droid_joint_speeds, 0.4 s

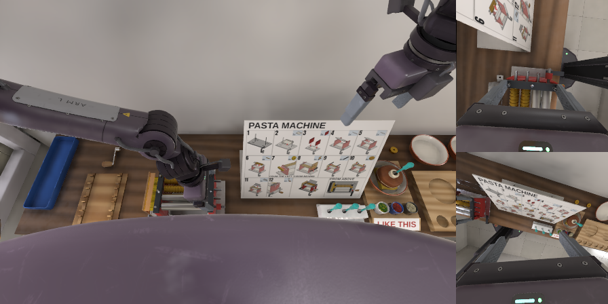R joints 156 58 -137 126 -83 32 126, 377 -279 437, 0 0 -100, 34 -94 0, 110. L joints 85 36 -120 122 -47 -18 77, 310 52 150, 0 -26 -96, -100 0 0, 101. Torso joints 928. Base. Head 0 63. Camera 119 -2 769, 45 0 -89, 0 -100 0

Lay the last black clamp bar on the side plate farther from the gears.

[0.01, 0.01, 0.00, 0.00, 0.00, 0.00, 0.00, 0.00, -0.02, -0.05, 0.01, -0.02, -0.01, -0.01, 0.03, 0.17, 0.000, 0.000, 0.000, 0.000, 0.00, 0.00]
